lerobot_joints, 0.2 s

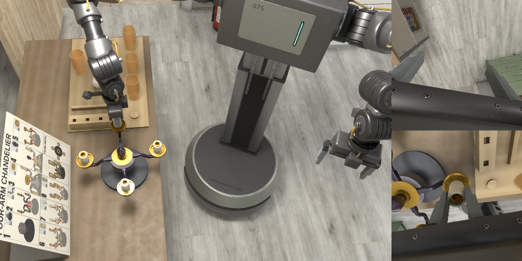R joints 99 59 -123 110 -64 -5 16, 436 -428 167, 0 0 -100, -85 -53 0, 28. L joints 133 34 -123 105 -75 32 155, 506 291 444, 0 0 -100, 0 100 0, 110. Torso joints 897. Base. Camera 1109 33 1369, -52 -13 -85, -34 94 6
{"right_j1.pos": 98.6, "right_j2.pos": 59.3, "right_j3.pos": -123.5, "right_j4.pos": 110.1, "right_j5.pos": -64.1, "right_j6.pos": -4.6, "right_j7.pos": 16.4, "right_grip.pos": 25, "left_j1.pos": 133.1, "left_j2.pos": 34.3, "left_j3.pos": -123.0, "left_j4.pos": 105.1, "left_j5.pos": -75.1, "left_j6.pos": 31.7, "left_j7.pos": 154.7, "left_grip.pos": 100, "t1.pos": 896.7, "forward.pos": 0.0, "left.pos": 0.0, "turn_left.pos": 0.0}

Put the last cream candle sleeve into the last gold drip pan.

{"right_j1.pos": 95.7, "right_j2.pos": 59.6, "right_j3.pos": -120.8, "right_j4.pos": 109.2, "right_j5.pos": -64.7, "right_j6.pos": -5.6, "right_j7.pos": 15.5, "right_grip.pos": 39, "left_j1.pos": 133.2, "left_j2.pos": 34.2, "left_j3.pos": -123.0, "left_j4.pos": 105.0, "left_j5.pos": -75.1, "left_j6.pos": 31.8, "left_j7.pos": 154.7, "left_grip.pos": 100, "t1.pos": 895.7, "forward.pos": 0.2, "left.pos": -0.1, "turn_left.pos": 0.0}
